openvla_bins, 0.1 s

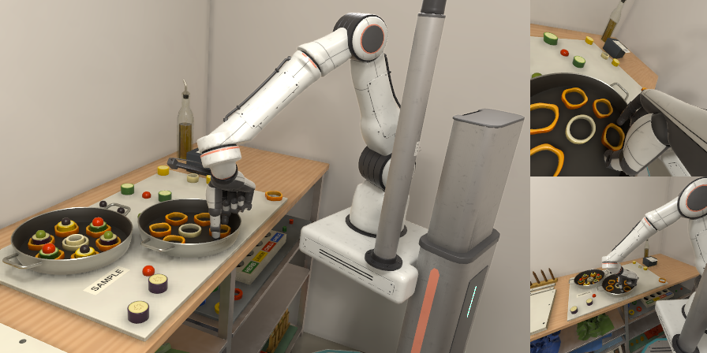R -119 132 1206, -9 93 36, 19 -34 92, 40, tips 21 24 177, 21 110 178, 9 62 99, -14 58 87, -31 57 78. Base. Camera 599, 8 -93 -35

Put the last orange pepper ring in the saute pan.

131 116 128 128 135 131 78 128 128 128 128 127 128 128 128 128 128 128 129 128 128 128 128 128 128
